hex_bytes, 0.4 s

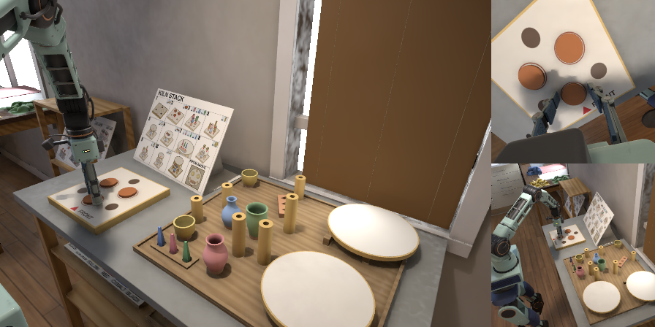R -444 490 793, 1 100 -1, 57 -1 -82, 69. Base. Camera 539, 1 44 90, 100 -2 0

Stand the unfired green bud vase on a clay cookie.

93697C63480580481D804800800800
